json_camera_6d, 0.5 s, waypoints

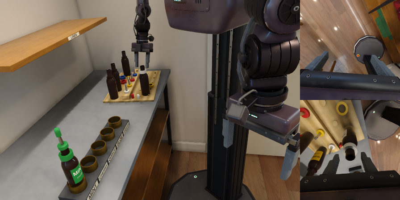R -44 -191 1256, -2 96 26, 87 15 -46, 56. L 207 109 453, 11 86 49, -61 -33 72, 110. Base. Camera 637, -11 -86 -49
{"right": {"position": [-0.044, -0.191, 1.256], "rotation": [0.486, -0.220, 0.846, 0.874, 0.148, -0.464], "gripper": 0.056}, "left": {"position": [0.207, 0.109, 0.453], "rotation": [-0.786, 0.381, -0.487, -0.608, -0.330, 0.722], "gripper": 0.110}, "base": [0.000, 0.000, 0.000]}

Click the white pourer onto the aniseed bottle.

{"right": {"position": [-0.115, -0.192, 1.248], "rotation": [0.627, -0.361, 0.690, 0.777, 0.225, -0.588], "gripper": 0.019}, "left": {"position": [0.209, 0.110, 0.452], "rotation": [-0.786, 0.381, -0.488, -0.608, -0.330, 0.722], "gripper": 0.110}, "base": [0.000, 0.000, 0.000]}
